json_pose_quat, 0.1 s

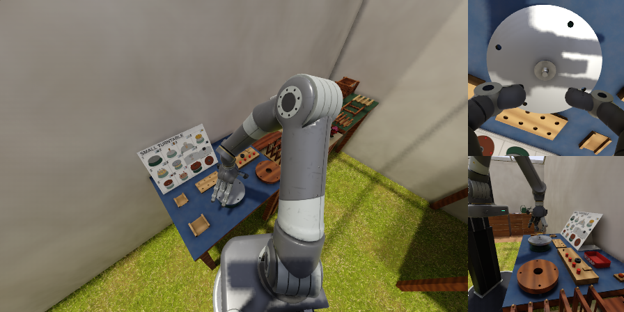R 474 136 938, 0 0 -100, -86 52 0, 42, tips 0 -34 158, 30 124 157, 0 31 160, -30 125 157. Base. Camera 18 150 1703, 66 -6 -75, -9 -100 0
{"arm": {"position": [0.474, 0.136, 0.938], "rotation": [0.001, -0.492, 0.870, 0.000], "gripper": 0.042, "thumb": [0.000, -0.034, 0.158], "index": [0.030, 0.124, 0.157], "middle": [0.000, 0.031, 0.160], "ring": [-0.030, 0.125, 0.157]}, "base": [0.000, 0.000, 0.000]}

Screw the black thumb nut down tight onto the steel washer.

{"arm": {"position": [0.474, 0.137, 0.938], "gripper": 0.050, "thumb": [0.000, -0.040, 0.165], "index": [0.030, 0.125, 0.157], "middle": [0.000, 0.038, 0.167], "ring": [-0.030, 0.124, 0.158]}}
